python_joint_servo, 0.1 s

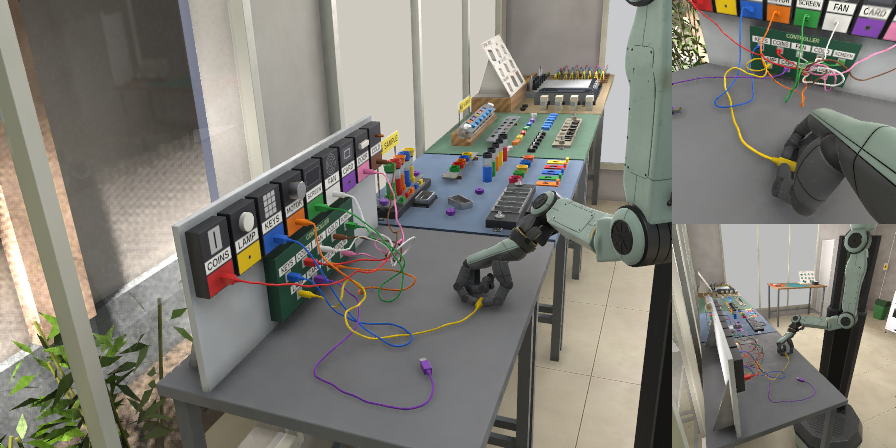R joints 100 -9 91 45 -80 -50, 199 -317 848, 33 30 -90, 67 -74 0, 0, tips 22 42 127, 26 68 130, 8 53 80, -13 49 71. Torso joints 818. Base. Camera 825 768 1550, -26 -89 -36, -95 31 -8
arm.servo_j([1.737, -0.149, 1.596, 0.778, -1.389, -0.874])
arm.gripper.move(0.000)
arm.move_thumb(0.022, 0.042, 0.127)
arm.move_index(0.026, 0.068, 0.130)
arm.move_middle(0.008, 0.053, 0.080)
arm.move_ring(-0.013, 0.049, 0.071)
torso.move(0.818)
base.move(0.000, 0.000, 0.000)

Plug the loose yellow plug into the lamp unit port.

arm.servo_j([1.729, -0.138, 1.600, 0.773, -1.414, -0.880])
arm.move_thumb(0.024, 0.049, 0.125)
arm.move_index(0.027, 0.060, 0.126)
arm.move_middle(0.008, 0.053, 0.077)
arm.move_ring(-0.013, 0.050, 0.069)
